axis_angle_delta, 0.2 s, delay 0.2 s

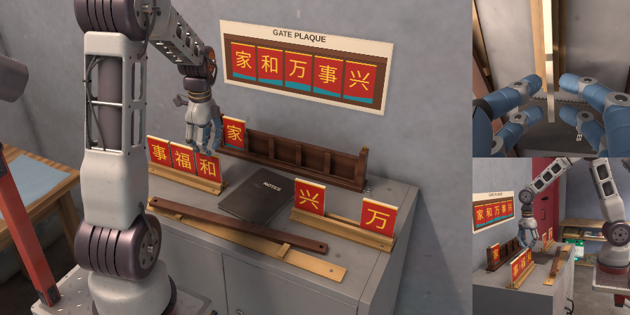R 715 105 139, 0 0 -100, 100 -1 0, 16, tips 18 -16 146, 18 16 147, -18 16 146, -18 -16 147. Base. Camera -154 -545 837, 70 44 -56, 50 -86 -6

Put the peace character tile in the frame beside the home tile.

position: 0.0 0.0 -2.3; rotation: 0.25 -0.97 0.01 0.1; gripper: 0.3; thumb: 0.0 0.6 -0.1; index: 0.0 -0.9 -0.1; middle: 0.0 -0.8 -0.2; ring: 0.0 0.9 -0.1
base: 0.0 0.0 0.0
